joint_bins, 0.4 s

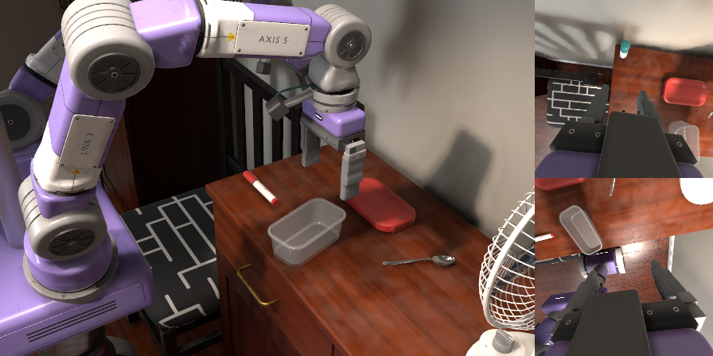R joints 4 9 -7 91 -19 78 -7, 407 -338 280, 0 0 -100, 0 -100 0, 94. L joints -17 47 -3 67 -27 50 23, 647 67 190, 40 -3 -91, -5 -100 1, 52. Torso joints 225. Camera -50 -945 801, 41 71 -57, 87 -50 -1

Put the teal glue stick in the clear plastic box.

128 128 128 128 128 128 128 255 144 182 130 59 126 105 109 141 128
